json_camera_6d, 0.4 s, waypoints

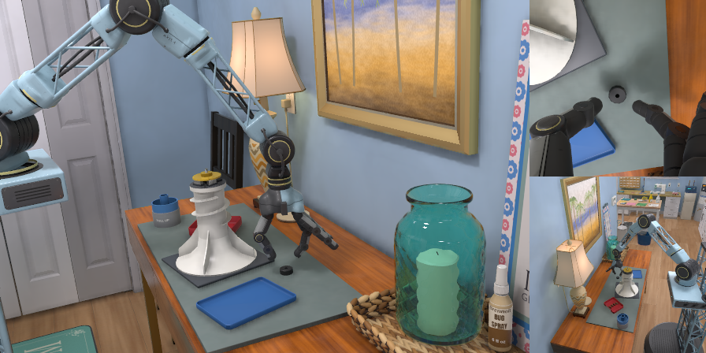R 53 195 1463, 8 96 26, 99 -11 8, 46, tips 0 -36 176, 30 123 159, 0 33 178, -30 125 157. Camera 1414, -8 -96 -26
{"arm": {"position": [0.053, 0.195, 1.463], "rotation": [-0.100, -0.255, 0.962, 0.992, -0.105, 0.075], "gripper": 0.046, "thumb": [0.000, -0.036, 0.176], "index": [0.030, 0.123, 0.159], "middle": [0.000, 0.033, 0.178], "ring": [-0.030, 0.125, 0.157]}}

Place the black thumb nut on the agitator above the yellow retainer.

{"arm": {"position": [0.056, 0.228, 1.472], "rotation": [-0.107, -0.255, 0.961, 0.991, -0.109, 0.081], "gripper": 0.045, "thumb": [0.000, -0.036, 0.176], "index": [0.030, 0.125, 0.156], "middle": [0.000, 0.032, 0.178], "ring": [-0.030, 0.125, 0.158]}}
